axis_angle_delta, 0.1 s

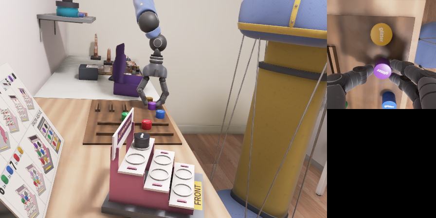R 428 -388 822, 9 7 -99, -81 59 -3, 33, tips 0 -28 176, 15 27 178, -15 27 178. Base. Camera 1211 423 1198, -69 -64 -34, -71 70 10

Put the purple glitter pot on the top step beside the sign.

position: 0.0 0.0 0.0; gripper: 1.6; thumb: 0.0 0.2 0.0; index: 0.0 -0.2 0.0; middle: 0.0 -0.3 0.0
base: 0.0 0.0 0.0
